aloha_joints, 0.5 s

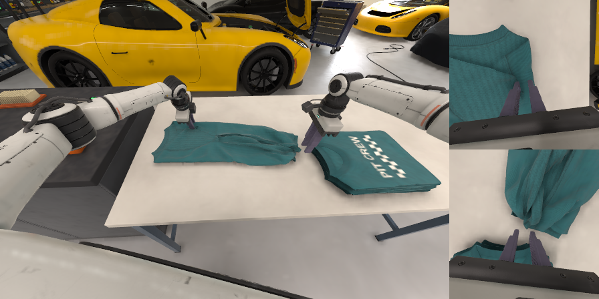R joints 91 23 -105 51 100 -79 -73, 617 -232 56, 1 0 -100, 99 17 1, 27. L joints 76 32 -83 59 -114 65 -50, 691 292 31, 39 6 -92, 90 16 40, 21. Torso joints 343. Base. Head 11 49. Camera 147 15 510, 65 13 -75, 20 -98 0
[1.334, 0.566, -1.457, 1.029, -1.992, 1.132, -0.865, 0.16, 1.584, 0.407, -1.825, 0.883, 1.739, -1.381, -1.282, 0.21, 0.343, 0.000, 0.000, 0.000, 0.200, 0.852]

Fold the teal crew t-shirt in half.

[1.357, 0.587, -1.459, 1.086, -2.028, 1.134, -0.823, 0.22, 1.653, 0.523, -1.809, 1.102, 1.687, -1.337, -1.175, 0.30, 0.343, 0.000, 0.000, 0.000, 0.200, 0.851]
